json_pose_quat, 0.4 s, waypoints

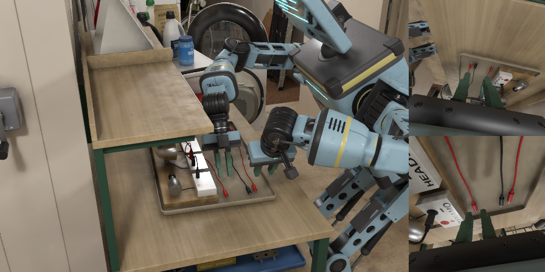R 525 173 63, -1 48 -87, -100 0 1, 17. L 457 330 156, 0 -51 -86, 100 0 0, 28. Base. Camera 803 1339 814, -16 -87 -46, -98 20 -2
{"right": {"position": [0.525, 0.173, 0.063], "rotation": [0.173, -0.683, 0.686, 0.181], "gripper": 0.017}, "left": {"position": [0.457, 0.330, 0.156], "rotation": [0.186, 0.682, 0.683, -0.185], "gripper": 0.028}, "base": [0.000, 0.000, 0.000]}

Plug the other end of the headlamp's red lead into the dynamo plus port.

{"right": {"position": [0.529, 0.199, 0.021]}}
